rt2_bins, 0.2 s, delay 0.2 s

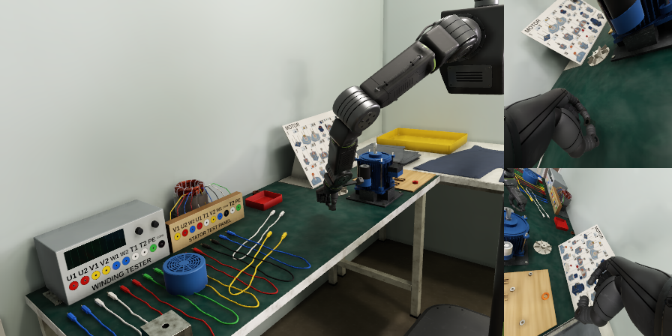R 509 -315 321, 0 0 -100, 76 65 0, 13, tips 14 22 90, 14 57 92, 5 37 62, -8 34 55, -18 33 50. L 436 247 36, 4 0 -100, -83 56 -3, 3, tips 15 -27 90, 15 -49 92, 5 -37 55, -8 -33 50, -18 -33 45. Base. Camera -338 1377 627, 68 -67 -29, -72 -69 -8

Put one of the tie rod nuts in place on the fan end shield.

0 128 128 128 128 128 128 214 128 128 128 128 128 128 128 128 128 128 128 128 128 128 128 134 107 144 123 116 146 255 128 128 128 128 128 128 128 128 127 128 128 127 128 127 128 128 128 128
